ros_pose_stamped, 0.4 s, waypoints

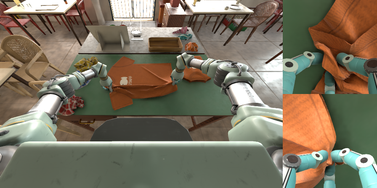R 605 -284 871, 0 -4 -100, -87 -50 2, 3, tips 0 -11 144, 8 4 144, -8 4 143. L 580 287 816, -1 3 -100, 93 -36 -2, 27, tips 0 21 146, 18 -10 147, -20 -11 146. Base. Head 0 58. Camera 96 -1 1513, 53 0 -85, 0 -100 0
right_pose: {position: {x: 0.6054, y: -0.2840, z: 0.8711}, orientation: {x: 0.865, y: -0.501, z: 0.012, w: 0.018}}
right_gripper: {position: 0.0034}
right_thumb: {thumb_x: 0.0000, thumb_y: -0.0108, thumb_z: 0.1439}
right_index: {index_x: 0.0082, index_y: 0.0041, index_z: 0.1435}
right_middle: {middle_x: -0.0081, middle_y: 0.0042, middle_z: 0.1433}
left_pose: {position: {x: 0.5803, y: 0.2874, z: 0.8162}, orientation: {x: -0.824, y: -0.566, z: -0.006, w: 0.015}}
left_gripper: {position: 0.0266}
left_thumb: {thumb_x: 0.0000, thumb_y: 0.0208, thumb_z: 0.1464}
left_index: {index_x: 0.0176, index_y: -0.0099, index_z: 0.1465}
left_middle: {middle_x: -0.0198, middle_y: -0.0115, middle_z: 0.1465}
base: {forward: 0.0000, left: 0.0000, turn_left: 0.000}
head: {pan: -0.001, tilt: 1.012}

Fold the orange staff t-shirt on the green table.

right_pose: {position: {x: 0.6053, y: -0.2836, z: 0.8705}, orientation: {x: 0.863, y: -0.504, z: 0.013, w: 0.020}}
right_gripper: {position: 0.0264}
right_thumb: {thumb_x: 0.0000, thumb_y: 0.0132, thumb_z: 0.1279}
right_index: {index_x: -0.0217, index_y: -0.0128, index_z: 0.1165}
right_middle: {middle_x: 0.0219, middle_y: -0.0128, middle_z: 0.1163}
left_pose: {position: {x: 0.5798, y: 0.2878, z: 0.8129}, orientation: {x: -0.824, y: -0.566, z: -0.006, w: 0.017}}
left_gripper: {position: 0.0153}
left_thumb: {thumb_x: 0.0000, thumb_y: -0.0099, thumb_z: 0.1288}
left_index: {index_x: -0.0191, index_y: 0.0105, index_z: 0.1196}
left_middle: {middle_x: 0.0151, middle_y: 0.0086, middle_z: 0.1224}
base: {forward: 0.0001, left: 0.0000, turn_left: 0.000}
head: {pan: -0.003, tilt: 1.010}
